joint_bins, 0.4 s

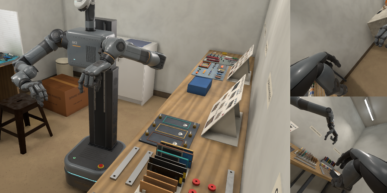R joints 40 41 -43 106 87 -18 -28, 612 66 1010, 34 69 -64, 27 58 77, 40, tips 17 19 123, 26 75 125, 6 75 125, -13 40 67. L joints 35 82 -13 110 82 -65 15, 614 331 1128, 16 -6 -98, -93 34 -17, 37, tips 17 -9 124, 27 -83 125, 6 -44 75, -13 -40 66. Torso joints 631. Base. Camera 1463 854 1574, -86 -28 -43, -34 94 7

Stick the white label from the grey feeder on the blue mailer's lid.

128 128 128 128 128 128 128 106 128 128 128 128 128 128 128 128 128 128 128 128 128 128 128 128 128 128 128 99 128 128 128 128 128 128 128 128 128 128 128 128 128 232 132 146
